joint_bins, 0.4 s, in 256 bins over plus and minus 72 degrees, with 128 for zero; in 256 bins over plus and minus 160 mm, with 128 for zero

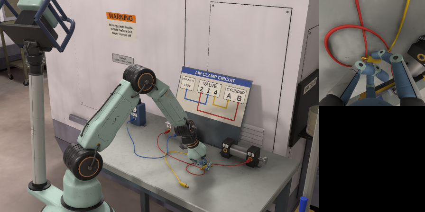R joints 18 31 109 -32 10 48, 521 -210 12, 35 -25 -90, 74 -52 43, 19, tips 0 28 102, 12 0 142, -13 1 142. Torso joints 278. Base. Camera -734 -939 958, 72 57 -40, 62 -78 -1

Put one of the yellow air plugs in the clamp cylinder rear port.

128 128 128 128 128 128 8 128 128 128 128 129 128 128 130 128 128 128 128 128
